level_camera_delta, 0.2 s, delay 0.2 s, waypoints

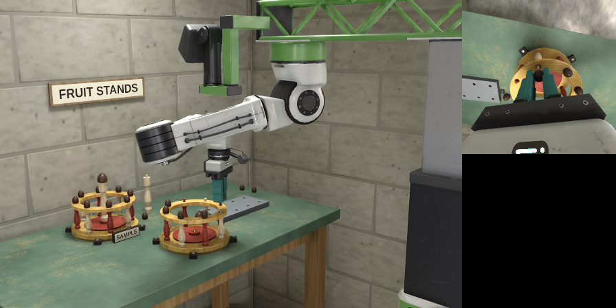R -40 466 1530, 0 100 0, -40 0 -92, 19. Base. Camera 625, 0 21 98, 100 1 0

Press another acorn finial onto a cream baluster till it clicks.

R500522502500500500481 B500501500
